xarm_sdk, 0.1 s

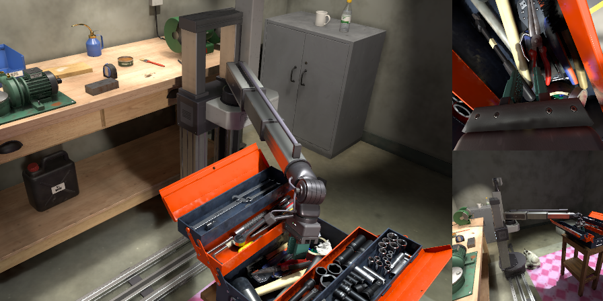R 795 -537 101, 11 -30 -95, -89 40 -23, 23. Base. Camera 1247 -1322 950, -59 62 -51, 71 70 4
arm.set_servo_cartesian([794.5, -537.0, 101.2, -166.5, -12.8, -117.0])
arm.set_gripper_position(204)
base.move(0.0, 0.0, 0.0)

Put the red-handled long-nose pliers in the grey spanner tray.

arm.set_servo_cartesian([794.4, -537.1, 73.1, -166.5, -12.8, -117.0])
base.move(0.0, -0.1, 0.0)
